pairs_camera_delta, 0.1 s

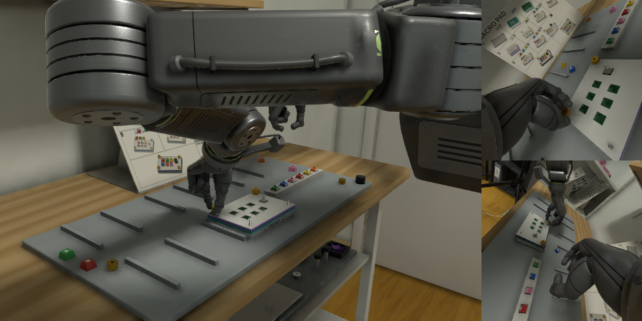R 98 -62 953, -3 96 29, -84 14 -52, 11, tips 15 23 90, 14 56 91, 6 36 62, -8 34 55, -18 33 50. L -44 80 788, -2 95 30, 45 28 -85, 14, tips 8 -24 105, 26 -47 106, 7 -55 105, -8 -34 53, -18 -34 48. Base. Camera 361, 3 -95 -30

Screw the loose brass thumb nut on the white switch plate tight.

R: position x=+0 y=+0 z=+0 thumb thumb_x=+0 thumb_y=+0 thumb_z=+0 index index_x=+0 index_y=+1 index_z=+0 middle middle_x=+0 middle_y=+0 middle_z=+0 little little_x=+0 little_y=+0 little_z=+0 | L: position x=+0 y=+0 z=+0 grip=+3 thumb thumb_x=+8 thumb_y=+1 thumb_z=+0 index index_x=-5 index_y=-7 index_z=+0 middle middle_x=-7 middle_y=+4 middle_z=+0 ring ring_x=+0 ring_y=+0 ring_z=-1 little little_x=+0 little_y=+0 little_z=+0 | base forward=+0 left=+0 turn_left=+0.0
